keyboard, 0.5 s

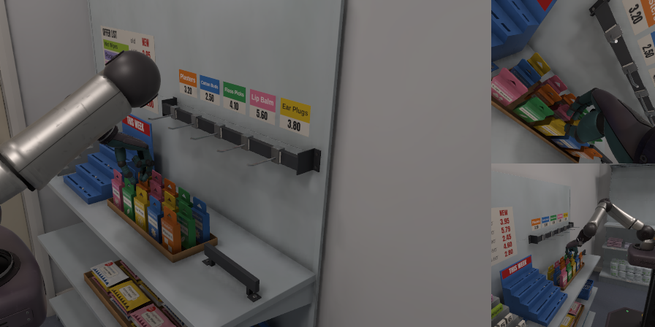R -280 494 1114, 19 96 -18, 76 -3 65, 14, tips 15 32 125, 24 61 126, 6 61 125, -10 40 66, -21 39 60. Base. Camera 642, 0 37 93, 100 -1 0

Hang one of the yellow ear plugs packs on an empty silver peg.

> f26 s1 x1
